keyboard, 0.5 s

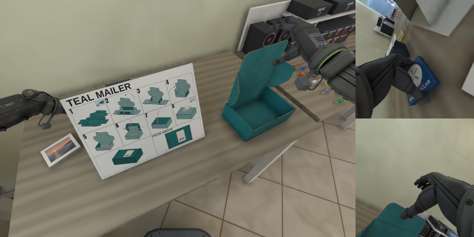R 262 231 428, -25 62 74, -17 -78 60, 77, tips 13 -6 105, 18 84 105, 4 84 105, -10 84 102, -23 83 88. L -412 581 462, -8 96 27, -92 3 -38, 81, tips 13 9 104, 17 -88 104, 3 -86 106, -11 -86 102, -23 -84 88. Base. Head 0 52. Camera 1402, 0 79 61, 100 0 0

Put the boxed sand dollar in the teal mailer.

R> x1 L> r24 x12 thumb -2 1 -1 index 1 0 0 middle 0 1 0
